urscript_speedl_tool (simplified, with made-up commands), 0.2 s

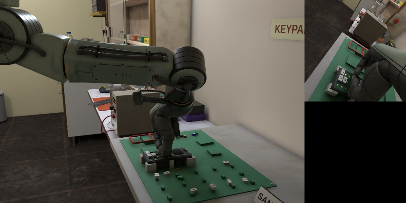R 23 316 687, -1 100 0, -19 0 98, 1, tips 22 42 129, 24 69 131, 8 53 78, -14 51 69. Base. Camera 342, 0 26 97, 100 1 0

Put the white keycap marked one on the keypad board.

speedl(in_tool([0.000, 0.000, 0.000, 0.00, 0.00, 0.00]), a=5)
rq_move(246)
set_thumb([0.000, -0.012, 0.001])
set_index([-0.003, 0.014, 0.000])
set_middle([0.000, -0.003, 0.012])
set_ring([0.000, -0.003, 0.010])
set_base([0.000, 0.000, 0.00])
